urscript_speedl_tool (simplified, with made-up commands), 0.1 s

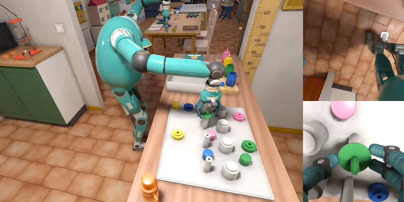R 235 550 590, 1 100 0, -100 1 4, 38, tips 0 -27 145, 12 28 146, -12 28 146. L 107 376 1533, 0 100 -1, 2 -1 -100, 126, tips 0 75 145, 12 -74 147, -12 -74 147. Base. Camera 1475, -4 61 79, 100 6 0

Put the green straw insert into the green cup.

right: speedl(in_tool([0.000, -0.002, -0.212, 0.00, 0.00, 0.00]), a=5)
right: rq_move(208)
right: set_thumb([0.000, 0.000, 0.000])
right: set_index([0.000, 0.000, 0.000])
right: set_middle([0.000, 0.000, 0.000])
left: speedl(in_tool([0.000, 0.000, 0.000, 0.00, 0.00, 0.00]), a=5)
left: rq_move(0)
left: set_thumb([0.000, 0.000, 0.000])
left: set_index([0.000, 0.000, 0.000])
left: set_middle([0.000, 0.000, 0.000])
set_base([0.000, 0.000, 0.00])
